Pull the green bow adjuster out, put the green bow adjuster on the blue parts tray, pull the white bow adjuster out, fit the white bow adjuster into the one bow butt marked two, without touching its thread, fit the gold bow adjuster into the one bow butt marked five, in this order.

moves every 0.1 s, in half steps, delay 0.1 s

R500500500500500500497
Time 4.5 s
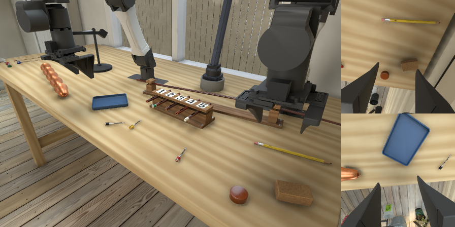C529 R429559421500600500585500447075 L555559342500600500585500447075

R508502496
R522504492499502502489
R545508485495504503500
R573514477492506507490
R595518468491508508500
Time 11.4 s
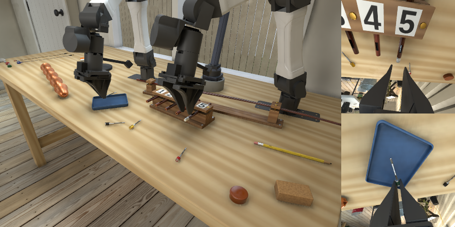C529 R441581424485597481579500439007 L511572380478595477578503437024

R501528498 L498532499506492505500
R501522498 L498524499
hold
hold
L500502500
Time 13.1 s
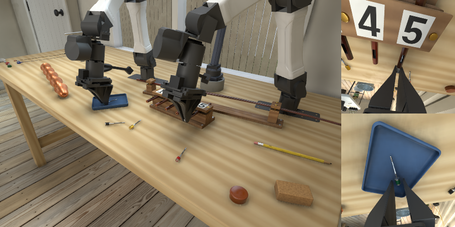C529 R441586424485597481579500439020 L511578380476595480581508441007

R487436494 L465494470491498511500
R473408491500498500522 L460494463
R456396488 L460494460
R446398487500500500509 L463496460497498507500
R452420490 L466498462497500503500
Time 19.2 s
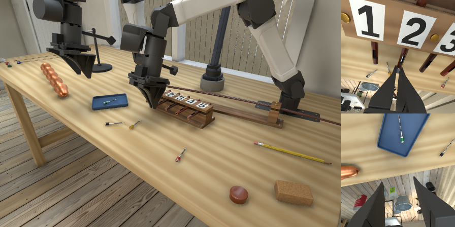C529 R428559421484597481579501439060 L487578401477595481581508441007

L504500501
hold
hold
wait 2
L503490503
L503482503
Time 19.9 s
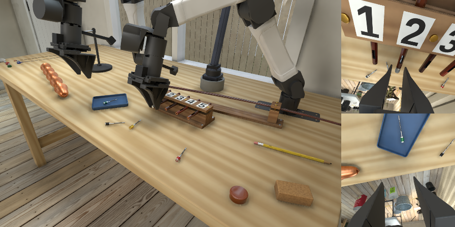C529 R428559421484597481579501439060 L487578401477595480581508442024

L499474502
L494470498500496500500
L483476492499492502500
L475490483496486502500
L464506471495478503500
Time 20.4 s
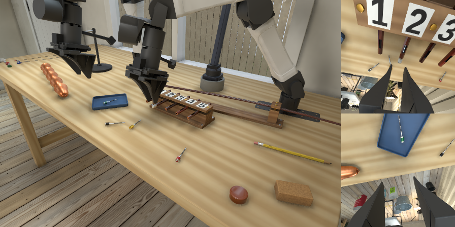C529 R428559421484597481579501439060 L485572400477595479583508445024

L454520458492474504500
L445540448492474504500
L443552444493476502500
L454550452494482501500
L469536465497488500500
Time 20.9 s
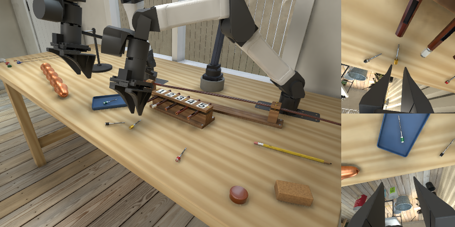C529 R428559421484597481579501439060 L473580389479593470592508461024

L485520480
hold
L503504497498498499500
hold
hold
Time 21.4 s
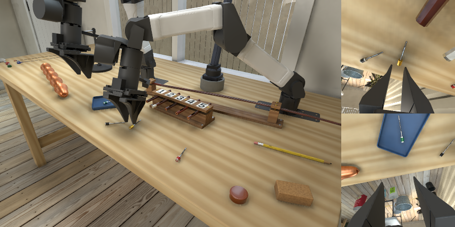C529 R428559421484597481579501439060 L470583386480592468593508464024

L501504498500498500497
L503508500500498500493
L502514501
L501518498500498500500
L501516498
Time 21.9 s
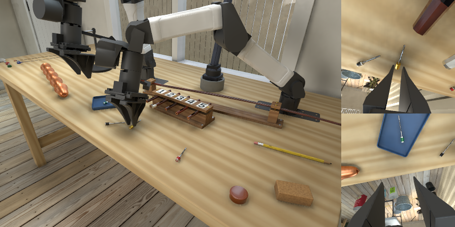C529 R428559421484597481579501439060 L471586386481593468593507465017

L500510500
L498506499
L498506499500500500497
L498504499500500500483
hold
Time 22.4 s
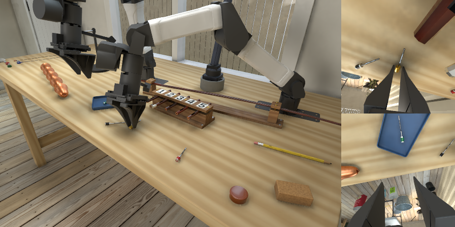C529 R428559421484597481579501439060 L471587386480593468593508465007

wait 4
L501492498
L505480497
L518464491500504500500
L535450479500510500500
L558454460503516500500
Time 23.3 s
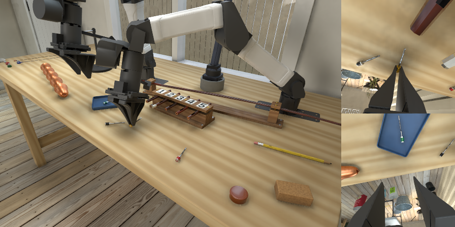C529 R428559421484597481579501439060 L472584386480593468593508465007

L578472447503522500500
L592486440503526500500
L595494440503528500500
L585496445504524501500
L571498457503520500500
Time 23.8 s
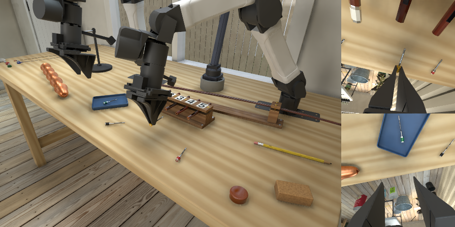C529 R428559421484597481579501439060 L490577374476593474586508449007

L549500478502514501500
L532500495
L518500507
L509500508
L505500504
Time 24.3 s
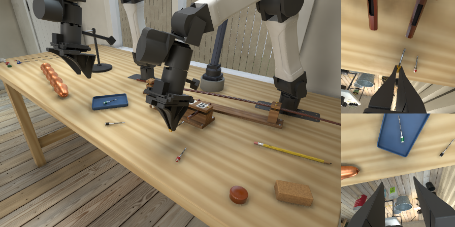C529 R428559421484597481579501439060 L501577369473594477580509441007

hold
L499498502
L499498502
hold
L501498506
L502498510
L506498512
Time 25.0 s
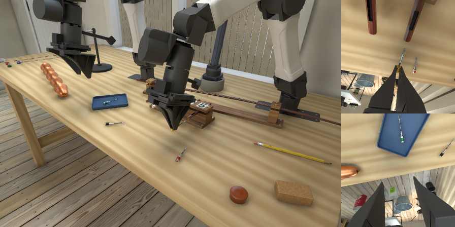C529 R428559421484597481579501439060 L502577370473594478580509441007

L506498512
hold
hold
L500498500
hold
hold
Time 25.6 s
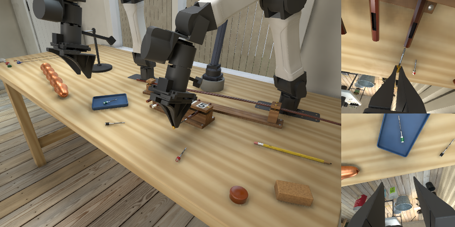C529 R428559421484597481579501439060 L503577372473594478580509441007

L503500503
L506500505
L508500506
L508498509
L512498514
L518500519
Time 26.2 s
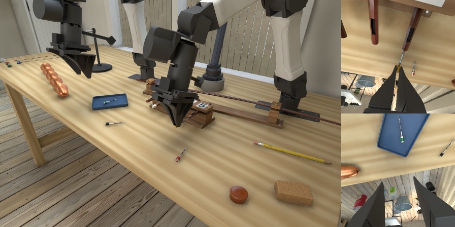C529 R428559421484597481579501439060 L504577373473594477580509441007

L516500515
hold
L502500501
hold
L503500503501500498500
L514502514504500495500
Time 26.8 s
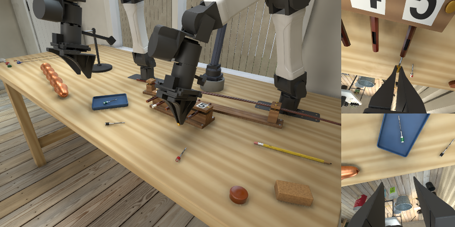C529 R428559421484597481579501439060 L506577376473594478580509441007

L530504527506500492500
L542506537506502489500
L549506542508502486500
L552506544510504485500
L550508543510502485500
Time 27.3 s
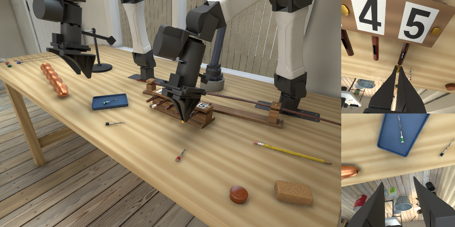C529 R428559421484597481579501439060 L510577380475595480580509441007

L548508539510502485500
L550508537514502483500
L550508537
hold
hold
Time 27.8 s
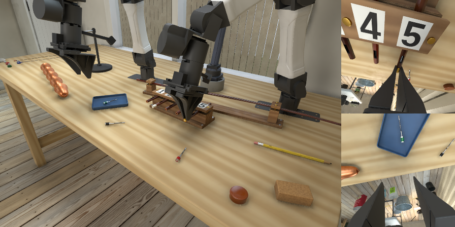C529 R428559421484597481579501439060 L512577382473594478580509441007

L526504519509502489500
L506500502501500498510
L503498500500500500508
L504500501
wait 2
L503502503
L500500500
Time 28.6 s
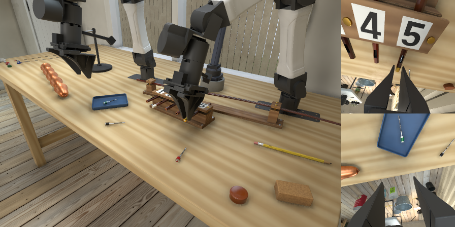C529 R428559421484597481579501439060 L511577381472593477580509441015

L498500499
L497500497
L497502497
hold
hold
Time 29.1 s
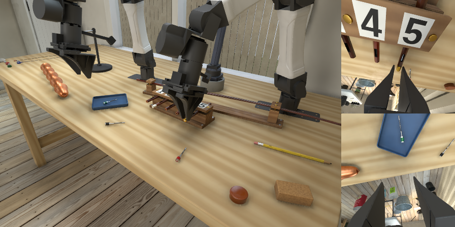C529 R428559421484597481579501439060 L511577380473594478580509441015

L500500500500500500485
hold
hold
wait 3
L511502512504502495500
L522504520508502491500
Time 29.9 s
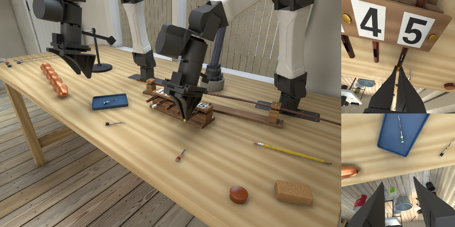C529 R428559421484597481579501439060 L511577380473594477581509441007

L536506526511502486500
L543508532514504483500
L543508532514504483500
hold
hold
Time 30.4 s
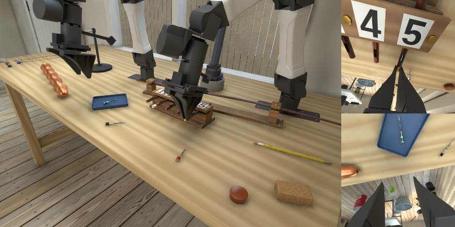C529 R428559421484597481579501439060 L511577382473594478580509441007

L523504516506500489500
L506500502500500497517
L502500501500500500500
L505500504
hold
hold
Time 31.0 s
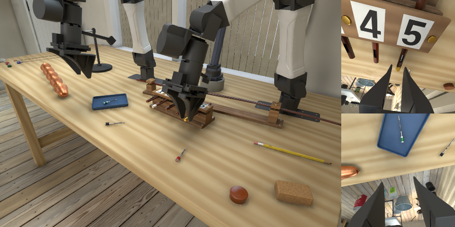C529 R428559421484597481579501439060 L511577381473593477580509441024

L503492503
L503480503
L502462501
L505446497500500500512
L517442485
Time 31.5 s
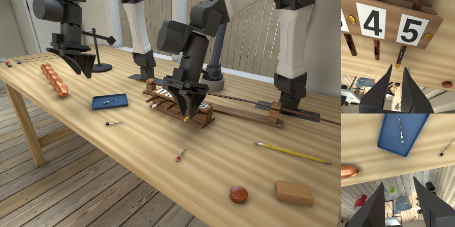C529 R428559421484597481579501439060 L512574381473594478581509441024

L533444472500500500530
L549460458
L556472450500500500506
L548486456
L532494469
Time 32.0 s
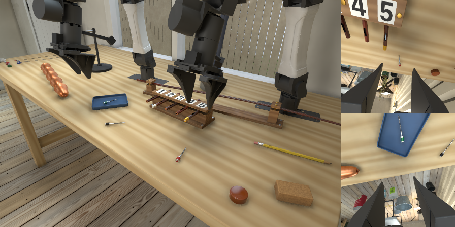C529 R428559421484597481579501439060 L520563374473594477581509441060

L518498484
hold
hold
hold
hold
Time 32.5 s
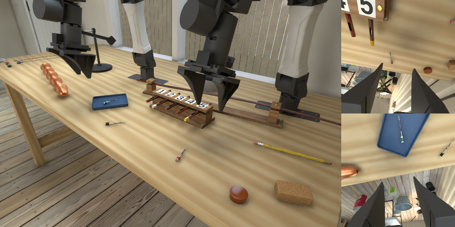C529 R428559421484597481579501439060 L524562369473594477581509442060

hold
hold
hold
hold
hold
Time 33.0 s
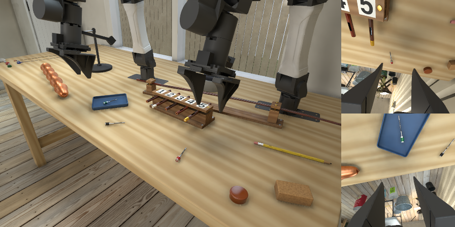C529 R428559421484597481579501439060 L524562369473594477581509442060

hold
hold
hold
hold
hold
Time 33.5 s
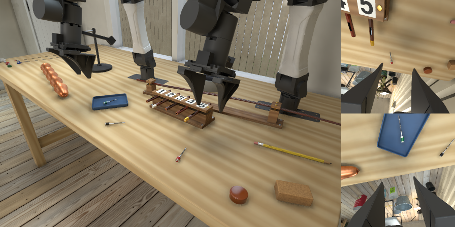C529 R428559421484597481579501439060 L524562369473594477581509442060

done
